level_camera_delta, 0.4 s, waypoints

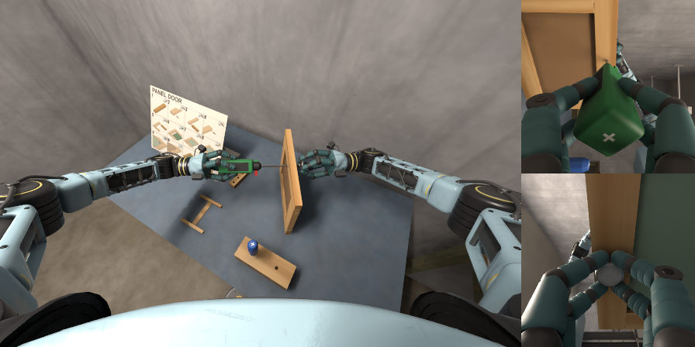R 138 480 367, -100 0 -6, 0 100 0, 1, tips 19 -7 130, 19 11 129, -19 11 129, -19 -8 129. L -88 479 361, 100 0 2, 0 -100 0, 18, tips 19 17 130, 19 -17 130, -19 -18 130, -19 18 130. Base. Head 0 55. Camera 720, 0 82 57, 100 0 0

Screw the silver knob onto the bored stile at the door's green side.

R494500500500501501499t499509496i503485493m504486494r504514493 L505498500500501500485t499477489i503538475m503539474r503461473 B500500500 E501500
